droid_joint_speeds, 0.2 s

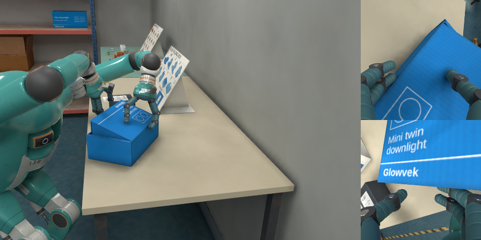R joints 150 34 -73 115 -81 66 27, 321 176 133, 12 46 -88, 7 -89 -45, 45, tips 0 -31 145, 12 33 147, -12 30 146. L joints 125 88 -69 114 -57 72 -80, 480 140 116, 4 -51 -86, -72 -61 33, 81, tips 0 50 146, 12 -49 147, -12 -48 147. Torso joints 278. Base. Camera 1013 -863 591, -32 87 -38, 93 36 3

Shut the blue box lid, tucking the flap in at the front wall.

[0.00, 0.00, 0.00, 0.00, 0.00, 0.00, 0.00, 0.64, 0.000, 0.000, 0.000, 0.000, -0.010, -0.003, 0.000, 0.000, 0.000, -0.01, 0.00, 0.00, 0.00, -0.01, -0.01, 0.00, 0.37, 0.000, 0.000, 0.000, 0.000, 0.000, 0.000, 0.000, 0.000, 0.000, 0.000, 0.000, 0.000, 0.00]
